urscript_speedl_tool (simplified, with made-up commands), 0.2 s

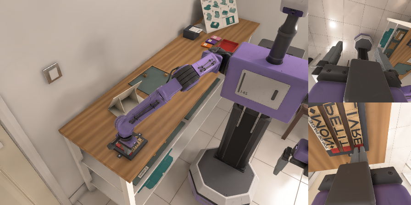R -132 984 638, 0 100 0, 82 0 -58, 5. L 380 563 279, 0 100 0, -82 0 57, 94. Base. Camera 1033, 0 71 71, 100 0 0

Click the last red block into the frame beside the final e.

right: speedl(in_tool([-0.002, 0.000, 0.037, 0.00, 0.00, 0.00]), a=5)
right: rq_move(235)
left: speedl(in_tool([0.000, 0.000, 0.000, 0.00, 0.00, 0.00]), a=5)
left: rq_move(0)
set_base([0.000, 0.000, 0.00])
